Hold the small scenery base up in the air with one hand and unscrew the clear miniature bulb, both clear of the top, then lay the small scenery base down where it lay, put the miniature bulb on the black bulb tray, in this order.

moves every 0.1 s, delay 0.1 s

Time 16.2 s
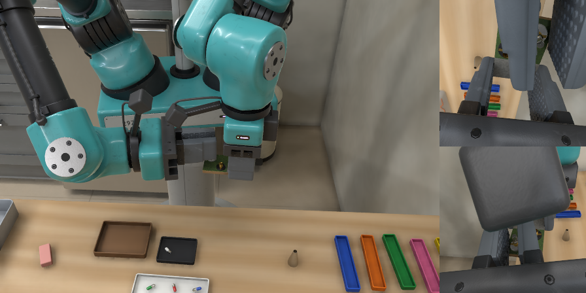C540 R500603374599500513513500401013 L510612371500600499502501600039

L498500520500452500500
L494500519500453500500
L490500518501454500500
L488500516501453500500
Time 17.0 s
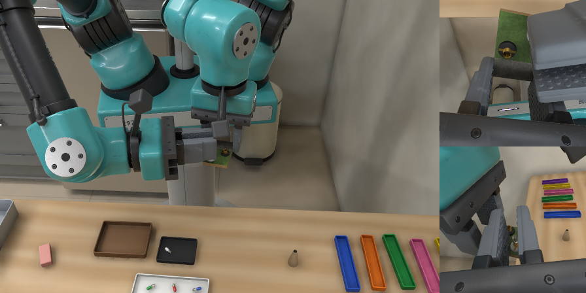C540 R500603374599500513513500401013 L501612385501600500401501516039

R500500500500500500487 L491500502500478501500
L495500501500490500500
L498500500500497500500
hold
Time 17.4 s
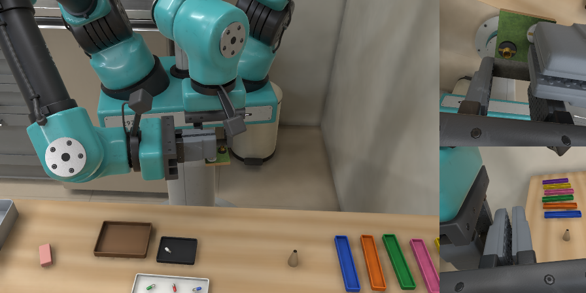C540 R500603374599500513513500401004 L498612386500600500401500488039

L502500500500504500500
L507500499500516500500
L512500497500529500500
L516500494500538500500
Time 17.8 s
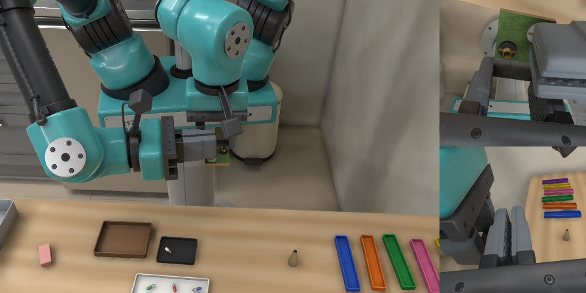C540 R500603374599500513513500401004 L500612386500600500400500504039

L517500492500544500500
L516500488500546500500
L514500485499547499500
L511500483499547499500
